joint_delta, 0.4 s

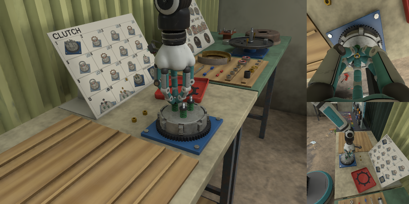R joints 2 40 103 0 38 166, 594 -22 99, 0 0 -100, -98 -19 0, 10, tips 0 -15 146, 12 -2 146, 5 10 146, -8 10 147, -14 -5 147. Torso joints 733. Camera 331 532 398, 46 -76 -45, -87 -49 -6

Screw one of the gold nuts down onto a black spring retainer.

R499501499498500503509t500495499i505499499m503504499r496504499l495498499
